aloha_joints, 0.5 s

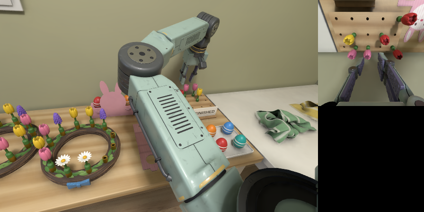R joints 12 109 86 77 85 90 124, 630 -496 132, 21 -14 -97, 56 83 0, 35. Torso joints 552. Camera 311 132 455, 49 -66 -58, -77 -64 8
[0.214, 1.898, 1.495, 1.335, 1.477, 1.577, 2.173, 0.29, 0.552]

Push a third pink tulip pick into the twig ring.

[0.250, 1.891, 1.508, 1.293, 1.491, 1.568, 2.178, 0.29, 0.552]
